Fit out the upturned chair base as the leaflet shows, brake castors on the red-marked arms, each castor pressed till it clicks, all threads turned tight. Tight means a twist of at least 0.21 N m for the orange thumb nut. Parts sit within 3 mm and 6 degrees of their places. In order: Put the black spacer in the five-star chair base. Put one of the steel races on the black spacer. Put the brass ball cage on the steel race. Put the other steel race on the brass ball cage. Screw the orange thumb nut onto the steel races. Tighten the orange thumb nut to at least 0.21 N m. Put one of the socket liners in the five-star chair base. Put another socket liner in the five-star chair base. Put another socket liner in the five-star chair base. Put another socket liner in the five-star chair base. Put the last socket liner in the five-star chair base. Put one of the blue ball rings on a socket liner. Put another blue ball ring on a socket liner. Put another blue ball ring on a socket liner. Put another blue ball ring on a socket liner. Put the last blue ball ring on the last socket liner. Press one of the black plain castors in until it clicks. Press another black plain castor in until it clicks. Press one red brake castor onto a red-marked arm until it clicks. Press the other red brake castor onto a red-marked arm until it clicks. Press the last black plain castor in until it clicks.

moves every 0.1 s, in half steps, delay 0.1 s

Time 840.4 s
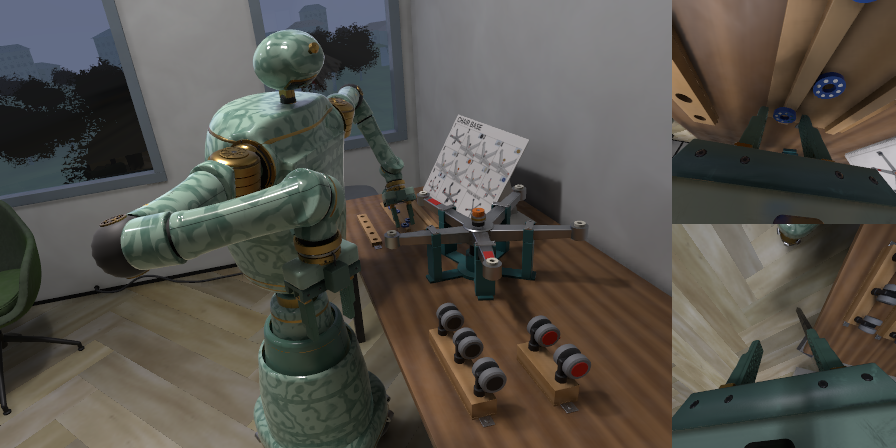C524 R482613400500600500577500564062e411569403 L538682625511586451598500521041e502569663

L500500500500500500471
hold
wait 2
L500482500
L500462500
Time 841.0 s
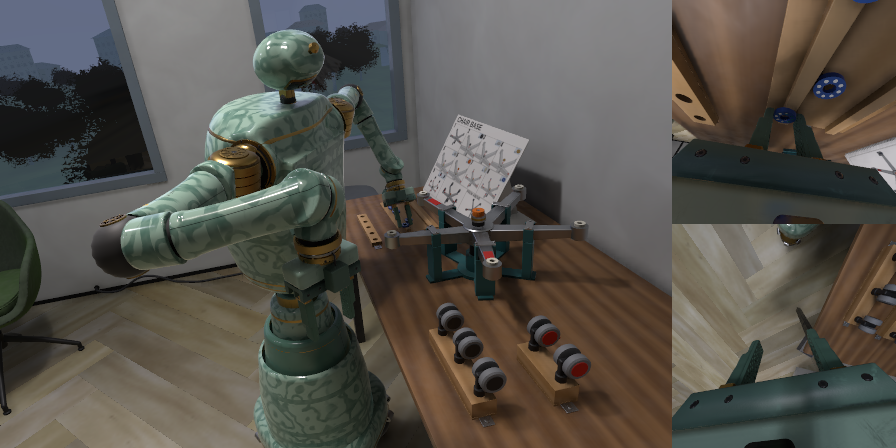C524 R482613400500600500577500564062e411569403 L538682625511586451598500521029e502569663

L511442497500498500500
L527432490500496500500
L549426480499494502500
L570426472499492502500
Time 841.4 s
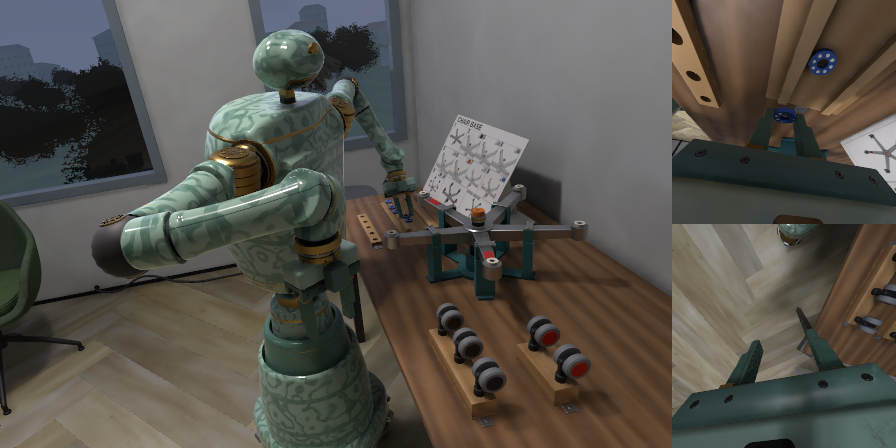C524 R482613400500600500577500564062e411569403 L540671625512587452597500523029e499561663

L583432463500490500500
L587438456498490499500
L588444450498490499500
L587448445498490499500
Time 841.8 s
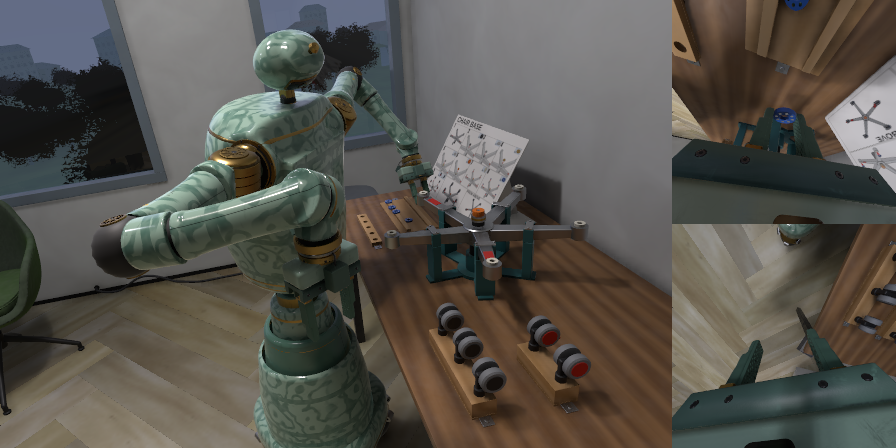C524 R482613400500600500577500564062e411569403 L556657617514587452596500529029e504555661

L584452438500490500500
L581456432500490500500
L576460424500490500500
L572462422499490497500
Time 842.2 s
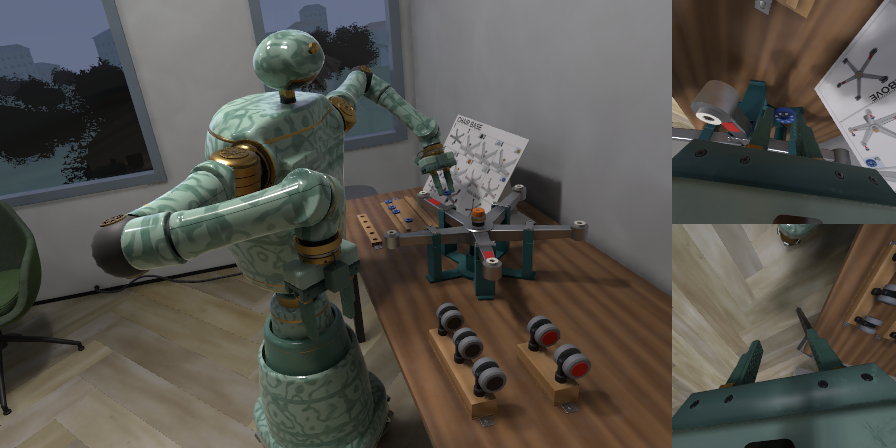C524 R482613400500600500577500564062e411569403 L576646602517587453593501536029e517558658

L570464418499490497500
L568464417498490499500
L568462417500488500500
L567460416500488500500
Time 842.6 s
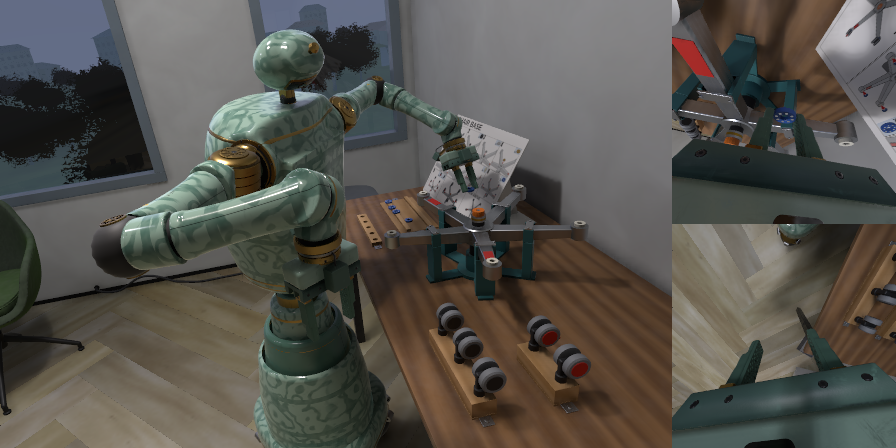C524 R482613400500600500577500564062e411569403 L589640587520587454591500541029e525567656

L567460416501490498500
L566460418499490497500
L564460417498490499500
L563462414500490500500
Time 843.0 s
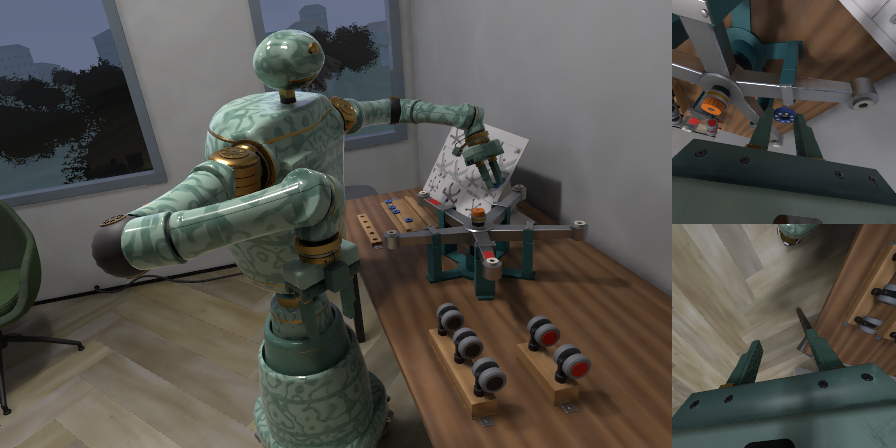C524 R482613400500600500577500564062e411569403 L602632569524587456588500548029e539584645

L564468413500490500500
L565472408501490498500
L562478409501490498500
L561484406499490497500
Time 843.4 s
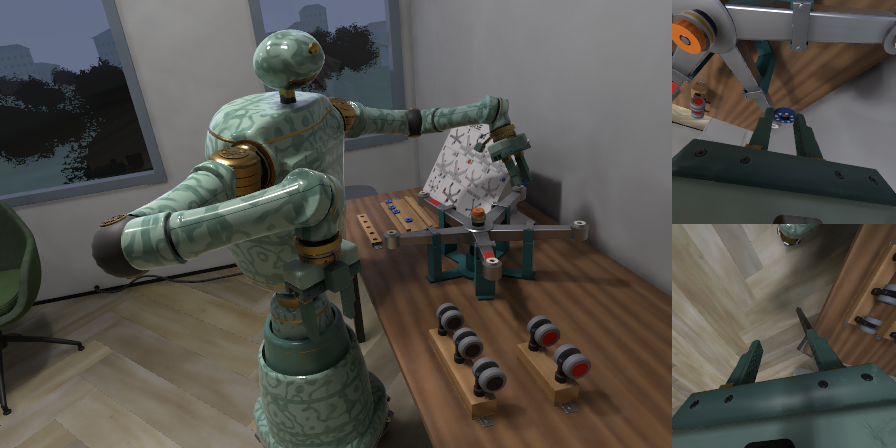C524 R482613400500600500577500564062e411569403 L616625551526587458584501554029e553591626

L559492405498490499500
L559500405498490499500
L556512407501490498500
L552524414501492498500
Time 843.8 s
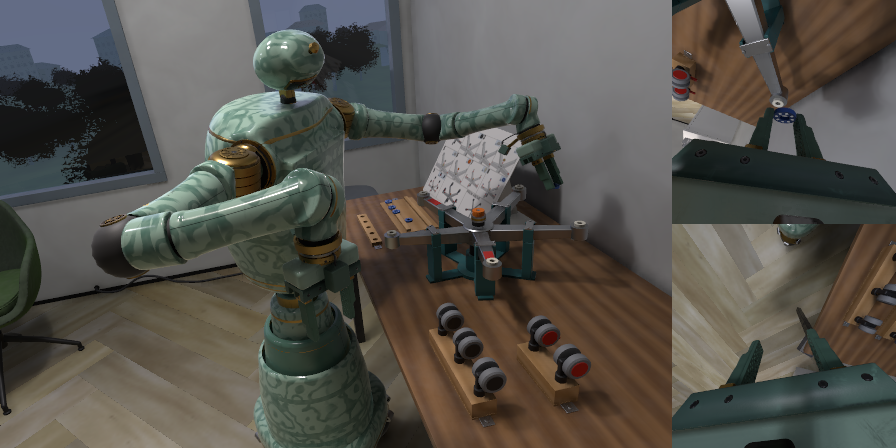C524 R482613400500600500577500564062e411569403 L629623531529587459580501560029e563591602

L539536435499494497500
L526546457499494497500
L513546482
L505538496
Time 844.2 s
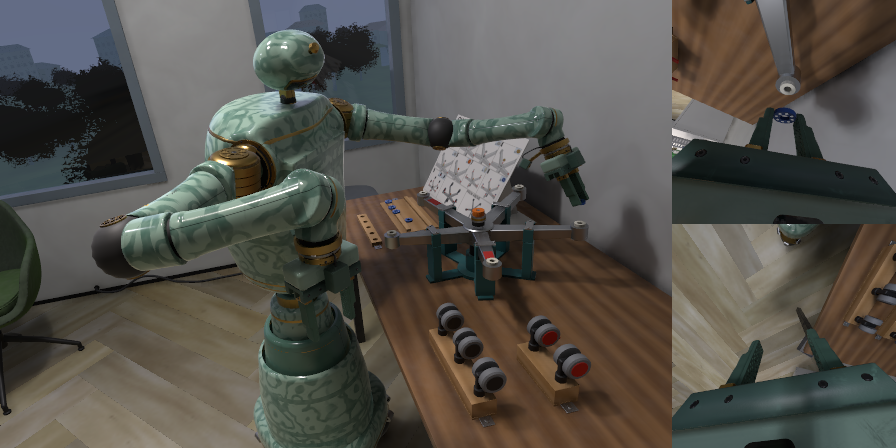C524 R482613399500600500577500564062e411569403 L637630516531587461577501563029e564591583

L501522503
L499510502
hold
hold
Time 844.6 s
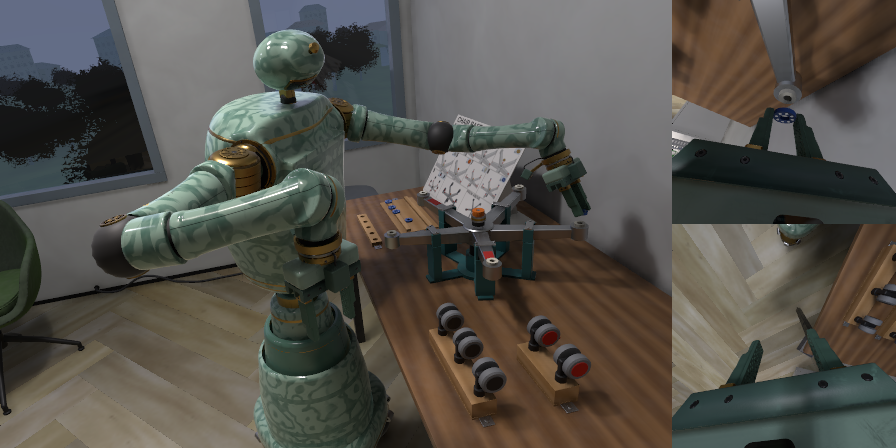C524 R482613400500600500577500564062e411569403 L637635515532587461577500564029e564593582

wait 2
L500512500
L499524502
L499530502
L499526502
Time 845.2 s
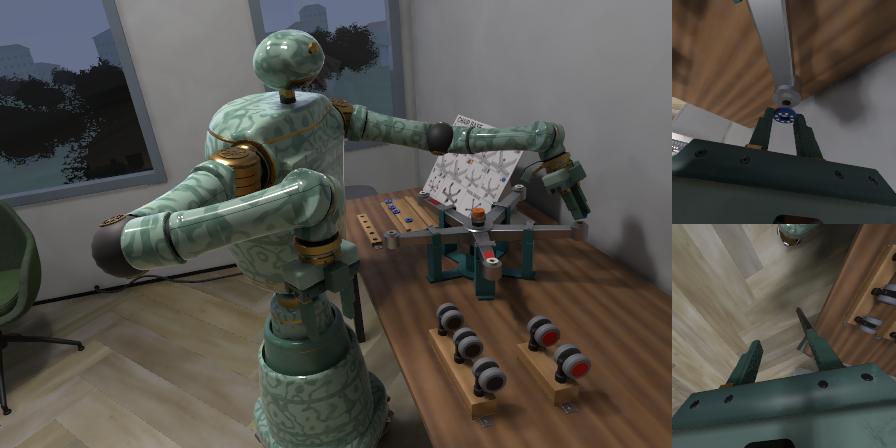C524 R482613400500600500577500564062e411569403 L637638515532587461577500564029e563594582

L500516500
L500506500
hold
hold
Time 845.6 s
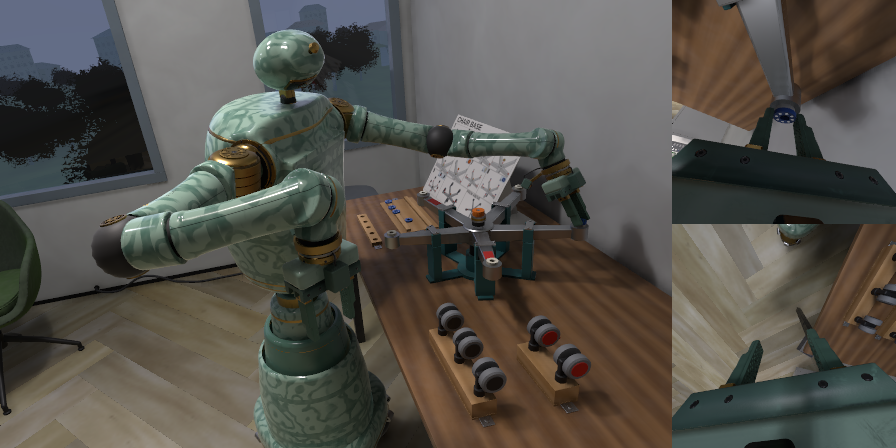C524 R482613400500600500577500564062e411569403 L637642515532587461577500564029e563596581

hold
L499500502500500500513
hold
hold
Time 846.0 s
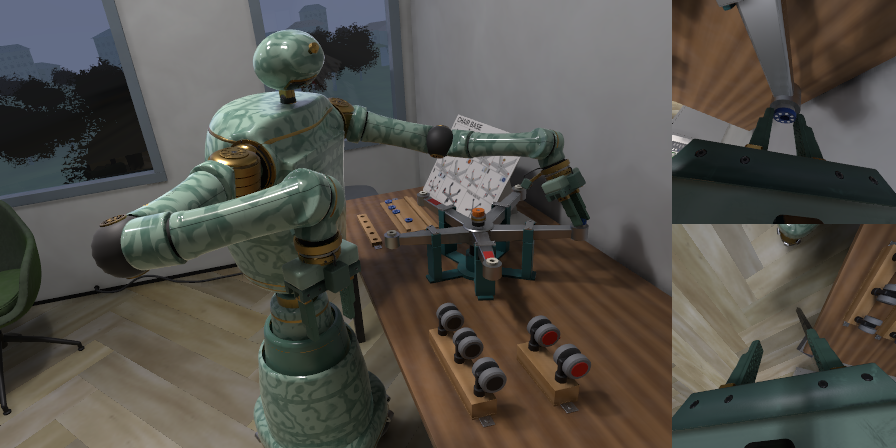C524 R482613400500600500577500564062e411569403 L637642516532587461577500564034e563596581

hold
L498494499
L498482499
L498468503
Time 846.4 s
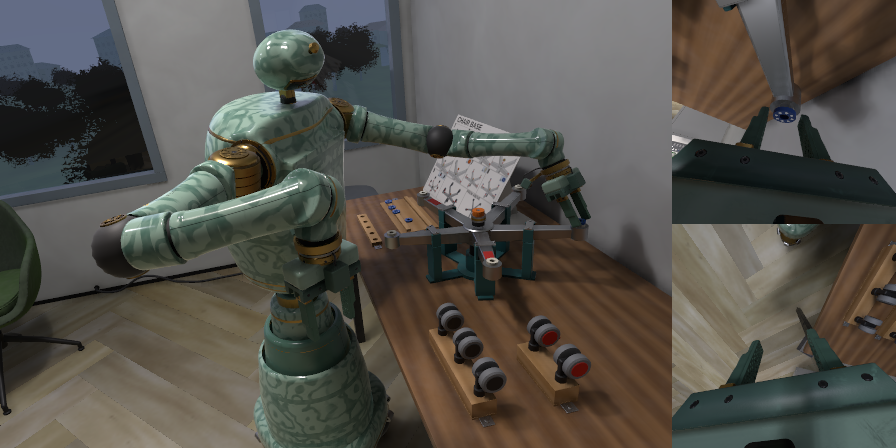C524 R482613400500600500577500564062e411569403 L637641515532587461577500564042e563595582

L491460518503496502500
L479460534506490506500
L466466561508484510500
L453474582510482511500
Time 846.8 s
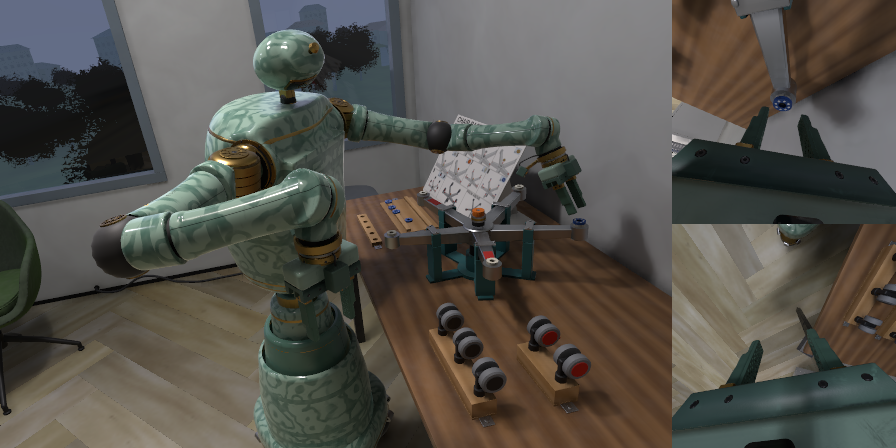C524 R482613399500600500577500564062e411569403 L635633520532588465574500567042e564594586

L445482595512480512500
L441488598512480514500
L438496600511478516500
L436504599511478516500
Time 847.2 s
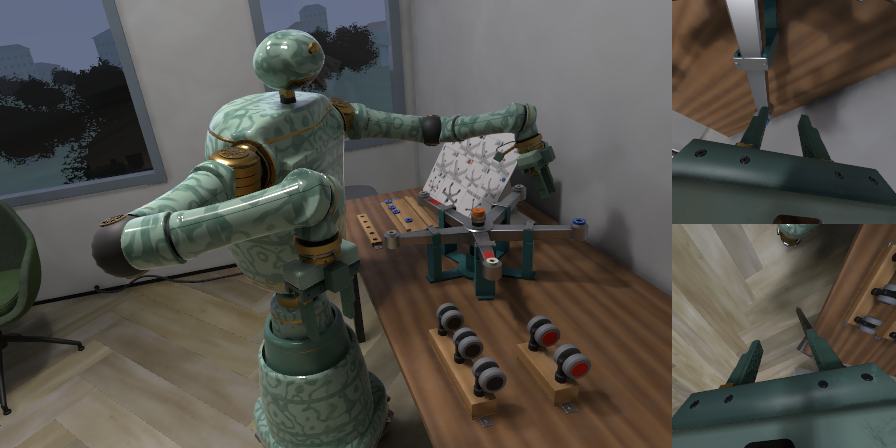C524 R482613400500600500577500564062e411569403 L624630540529593477563500577042e562593604

L434512598511480516500
L434518598510480518500
L433522595508478519500
L432528594508478519500
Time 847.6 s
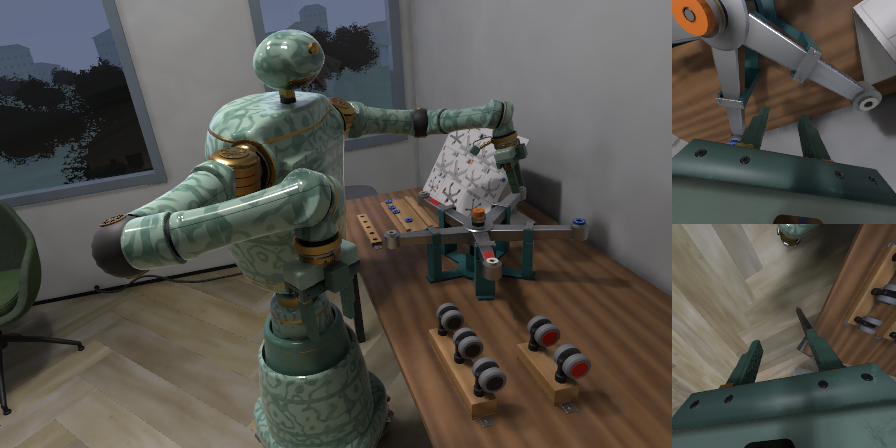C524 R482613400500600500577500564062e411569403 L611632560522597487550500586042e556590622

L431532592508478519500
L429536591508478519500
L429534591508478519500
L428532589508478519500
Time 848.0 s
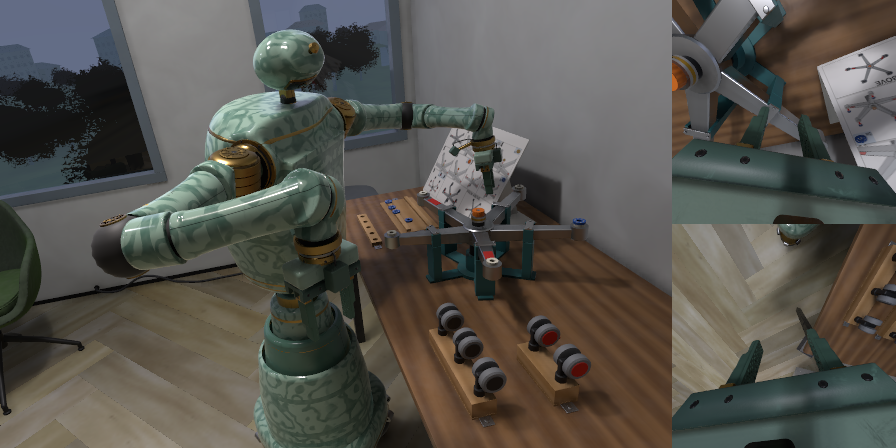C524 R482613400500600500577500564062e411569403 L597639579512599495536500593042e547586637

L428530589505480519500
L429530588505480519500
L427528587505478519500
L425526586503478518500
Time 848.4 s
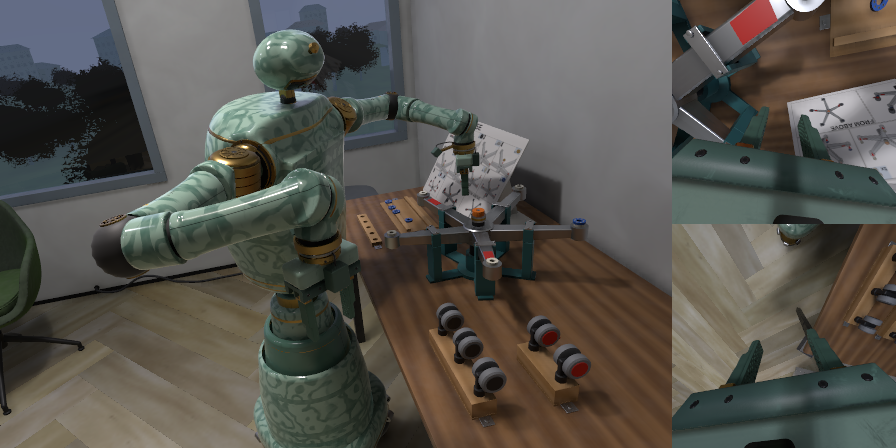C524 R482613400500600500577500564062e411569403 L582645598500600500522500598042e535578649

L425528586502478520500
L426530584500478519500
L426534581500478519500
L425536578501480517500e457464516
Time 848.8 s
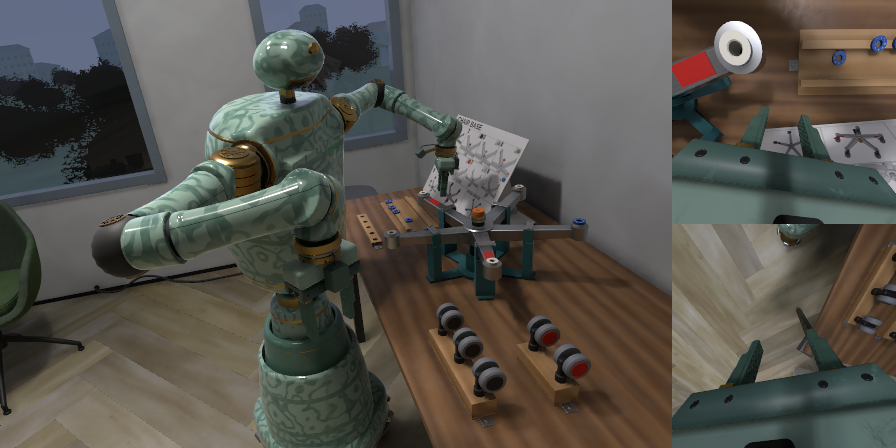C524 R482613400500600500577500564062e411569403 L567651615487599500505501600042e524568656

L427540575500480519500
L428546573499478518500
L430552570499478518500
L434556563498480515500
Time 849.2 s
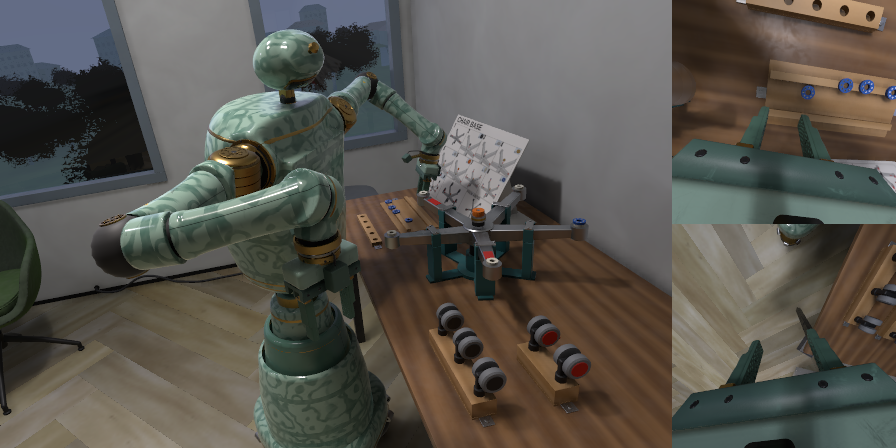C524 R482613400500600500577500564062e411569403 L552660631474597497490500599042e517561659

L450560549499484513500
L466560533499490509500
L484550516500494504500
L495536504
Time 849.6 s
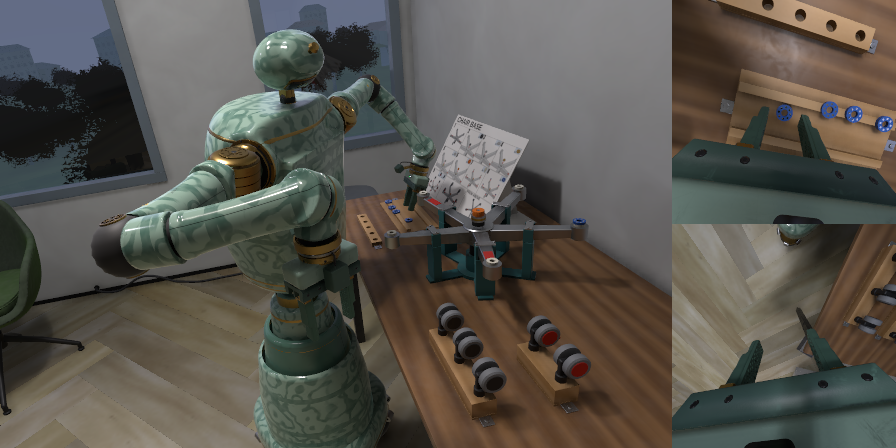C524 R482613400500600500577500564062e411569403 L542673641467594493479500598042e518563659

L500520500500500500500
hold
L500500500
hold
hold
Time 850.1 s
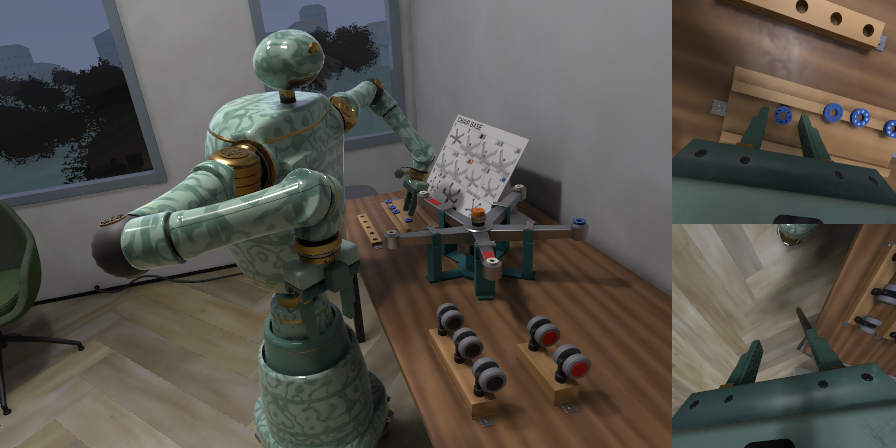C524 R482613400500600500577500564062e411569403 L542676641466594493479500598042e520566658

L497516501
L495530501
L495534501
L497530501
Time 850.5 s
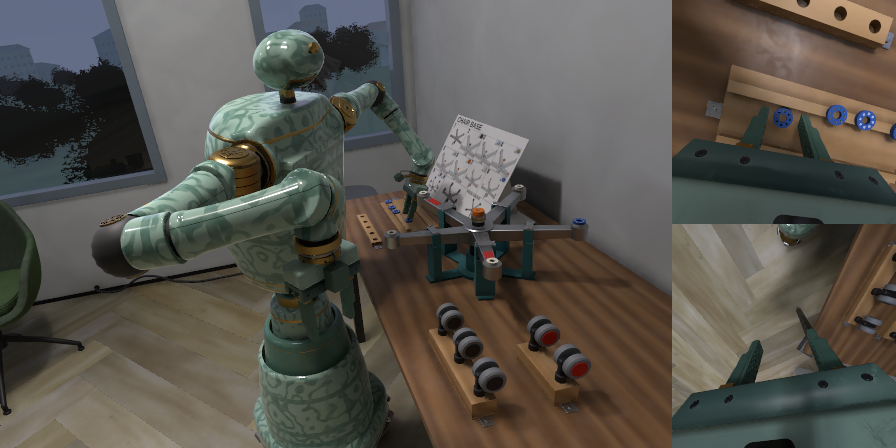C524 R482613400500600500577500564062e411569403 L542680641466594493479500598042e521568657

L500518500
L500508500
hold
L499500502500500500460
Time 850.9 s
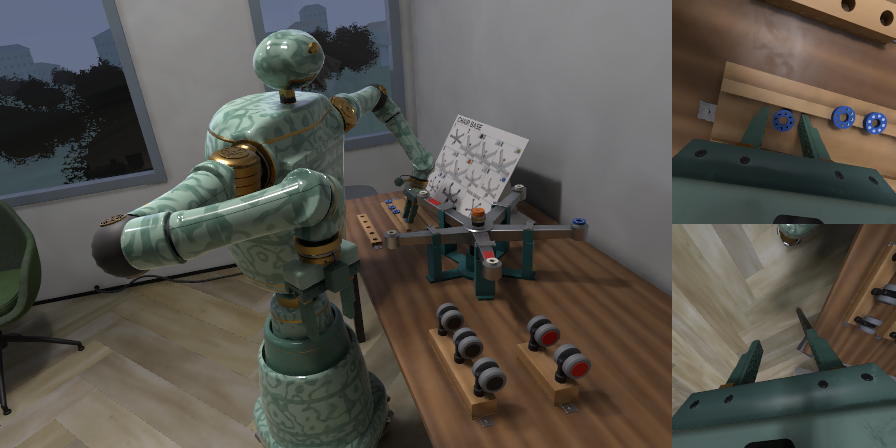C524 R482613400500600500577500564062e411569403 L542684641466594493479500598042e523571657

L499500502500500500460
L500500500500500500467
hold
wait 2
L500484500
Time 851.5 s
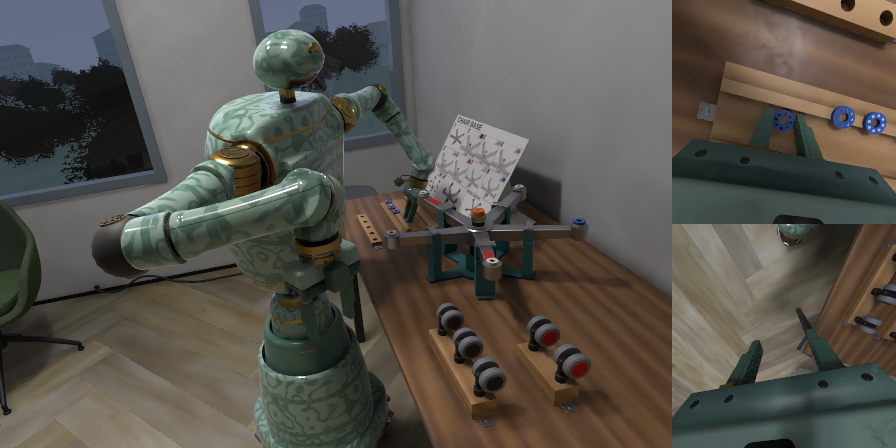C524 R482613400500600500577500564062e411569403 L542684641466594493479500598029e523571657

L500464500
L503438495500504500500
L508420486500508500500
L517410475500510500500e473462507
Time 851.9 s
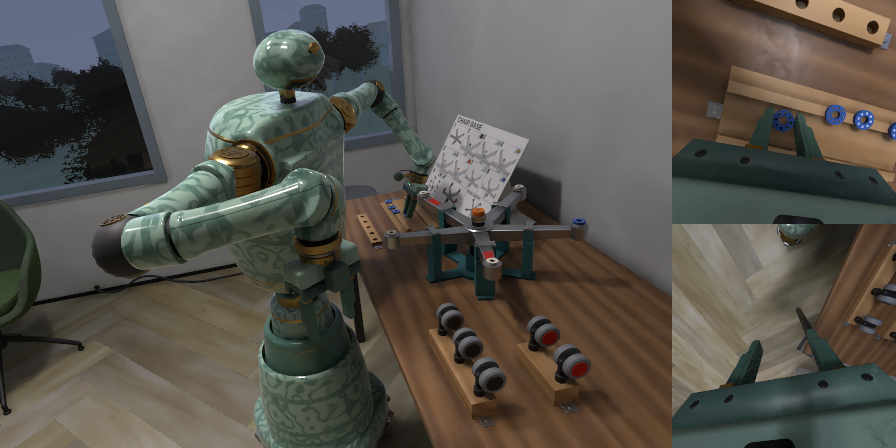C524 R482613400500600500577500564062e411569403 L542677641467594493480500598029e520566658

L526406464499510502500e473472507
L531406453499512502500e485480502
L532410447499512502500e496486500
L533414438502512501500
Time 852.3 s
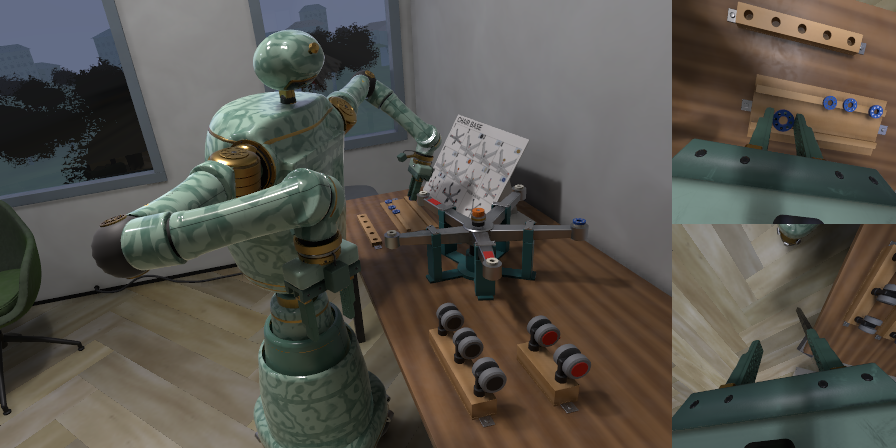C524 R482613400500600500577500564062e411570403 L547657634467594496488500599029e515559659

L532420431500512500500
L530430420499512502500
L526440410499512502500
L523452404499512502500
